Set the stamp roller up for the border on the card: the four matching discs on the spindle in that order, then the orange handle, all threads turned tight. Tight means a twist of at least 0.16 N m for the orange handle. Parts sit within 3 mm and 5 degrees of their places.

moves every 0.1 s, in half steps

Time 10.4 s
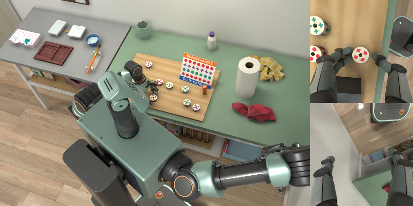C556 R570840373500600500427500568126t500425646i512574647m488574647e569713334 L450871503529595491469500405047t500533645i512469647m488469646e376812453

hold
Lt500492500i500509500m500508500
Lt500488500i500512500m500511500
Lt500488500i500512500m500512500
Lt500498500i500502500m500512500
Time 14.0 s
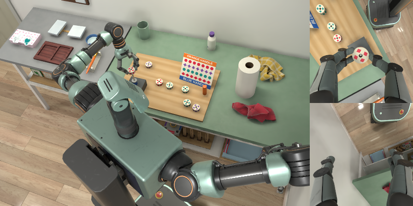C556 R570840374500600500427500568126t500425646i512574647m488574647e569713334 L426833523518595474419499441030t500523645i512477646m488476646e365782477

L498532498502500500500t500489497i500512497m500505499
L497548496
L497560496
L498566498t500488496i500513496m500507498
L498554500m500506499
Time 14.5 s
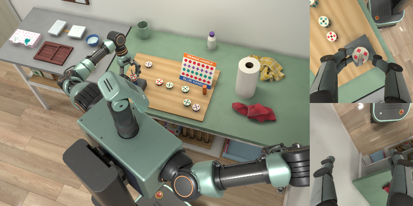C556 R570840374500600500427500568126t500425646i512574647m488574647e569713334 L426848523518595475419500441031t500524645i512476647m488476646e368790474

L498536498
L498516498t500487496i500514496m500507498
Lt500485495i500515496m500508498
Lt500483494i500516495m500510497
hold
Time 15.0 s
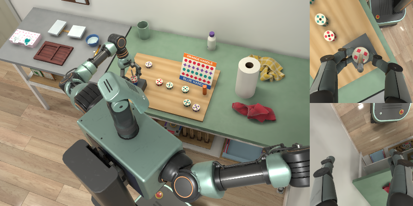C556 R570840373500600500427500568126t500425646i512574647m488574647e569713334 L426850523518595475419500441030t500523645i512477646m488476646e369793473

Lm500509498
Lt500492498i500508498m500505499
Lt500500501i500500501m500500501
Lt500502500i500499500m500498500
Lt500503500i500497500m500497500
Lt500503500i500497500m500496500
L498500498t500506500i500494500m500494500
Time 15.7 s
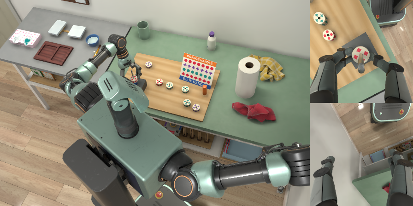C556 R570840374500600500427500568126t500425646i512574647m488574647e569713334 L426851523518595475419500441036t500526645i512474647m488474646e370793472

Lm500496500
hold
Lt500502500
Lm500499500
hold
L500496498
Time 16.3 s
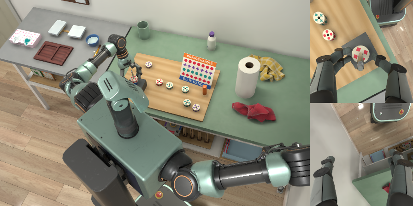C556 R570840374500600500427500568126t500425646i512574647m488574647e569713334 L426852523518595475419500441046t500532645i512469647m488469646e369793472

L500486498
L502472498
L513466491
L533470481
L557484469
